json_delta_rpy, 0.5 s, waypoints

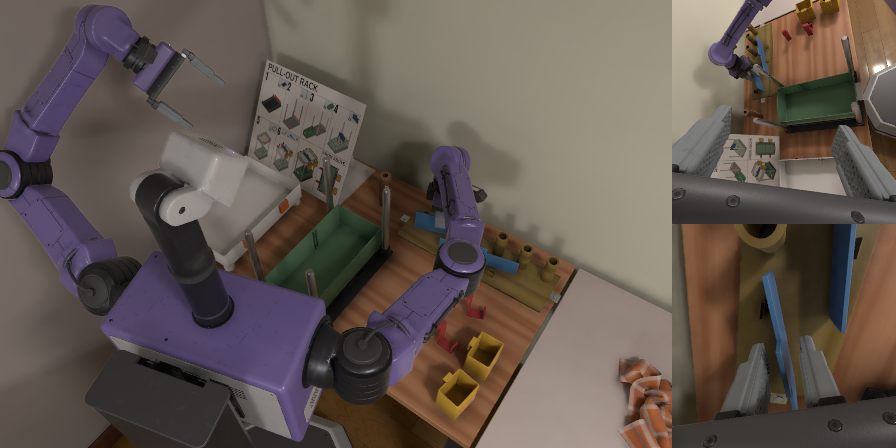R 660 -270 70, 0 0 -100, -100 -4 0, 30. L 403 187 548, 12 -70 -71, -73 42 -54, 94. Base. Camera -278 -378 1186, 58 26 -77, 35 -94 -5

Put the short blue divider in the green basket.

{"right": {"position": {"x": 0.2, "y": 0.0, "z": 0.8}, "grip": 0.00}, "left": {"position": {"x": -0.1, "y": 0.1, "z": -0.2}}}
